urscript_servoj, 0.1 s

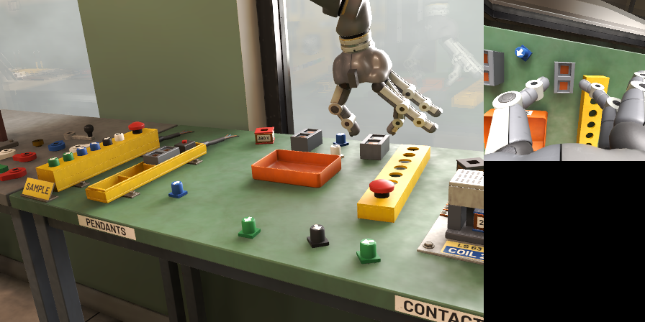R joints 14 88 49 35 142 -63 -86, 891 -2 67, 27 4 -96, 44 -89 8, 56, tips 0 -41 176, 30 122 159, 0 39 178, -30 122 159. Torso joints 924. Base. Camera 97 -714 371, 51 79 -32, 82 -57 -10
servoj([0.2525, 1.5312, 0.8509, 0.6179, 2.4828, -1.1033, -1.4971])
rq_move(161)
set_thumb([0.000, -0.041, 0.176])
set_index([0.030, 0.122, 0.159])
set_middle([0.000, 0.039, 0.178])
set_ring([-0.030, 0.122, 0.159])
set_torso([0.924])
set_base([0.000, 0.000, 0.0000])

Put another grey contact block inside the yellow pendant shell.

servoj([0.2133, 1.5922, 0.8640, 0.5126, 2.4861, -1.1138, -1.5344])
rq_move(160)
set_index([0.030, 0.126, 0.156])
set_middle([0.000, 0.040, 0.178])
set_ring([-0.030, 0.126, 0.156])
